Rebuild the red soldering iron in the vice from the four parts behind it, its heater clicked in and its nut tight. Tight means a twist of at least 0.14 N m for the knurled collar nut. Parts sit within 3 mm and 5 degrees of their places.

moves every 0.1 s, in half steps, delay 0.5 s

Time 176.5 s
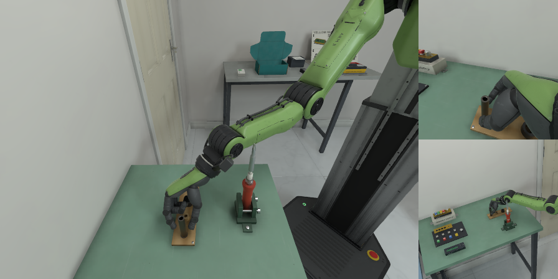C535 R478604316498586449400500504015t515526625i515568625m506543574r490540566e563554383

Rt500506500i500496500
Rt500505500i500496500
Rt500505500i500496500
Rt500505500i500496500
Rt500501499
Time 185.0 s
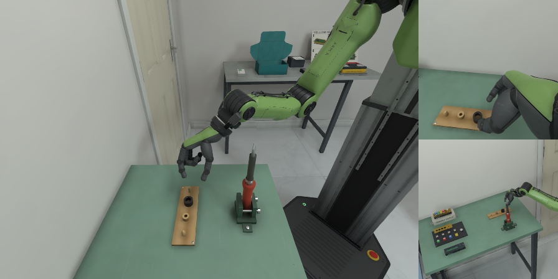C535 R482594345489587451402500522024t515520625i516574625m506544574r490540566e571565404

R499510494500498500500
hold
hold
Rt500506500i499496500
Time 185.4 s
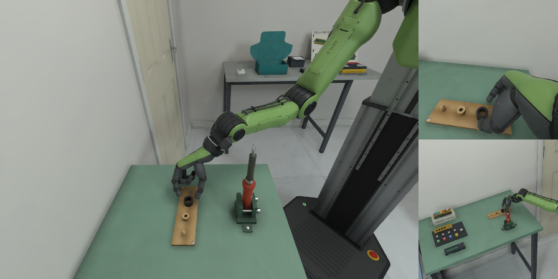C535 R479607341491587451402500518024t515520625i516574625m506544574r490540566e570564400

hold
Rt500506500i500496500
Rt500505500i500495500
Rt500505500i500495500
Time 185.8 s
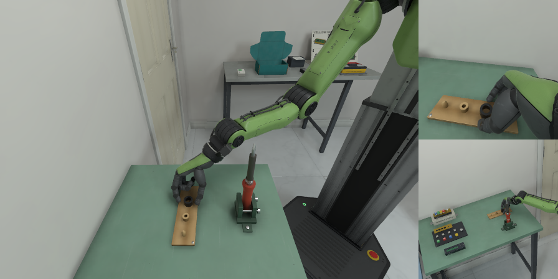C535 R478609339491586451401500517024t515520625i516574625m506544574r490540566e570563399

Rt500505500i500495500
Rt500505500i500495500
Rt500504499i501496499
Rt500509497i501491497m500500498r500500498
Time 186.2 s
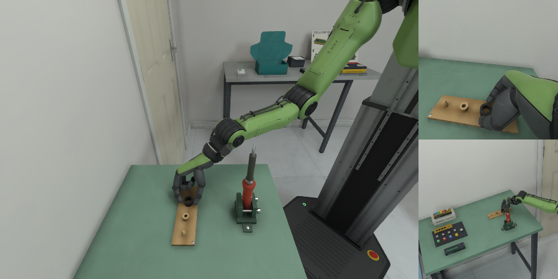C535 R479609339491587451401500517016t515526625i515570625m506544574r490540566e570563399

R500500500t501514495i502486495m500500497r500500497
R500492500m500500497
R500480500t502514496i502486497m500500497r500500497
R503466500m500500497r500500497
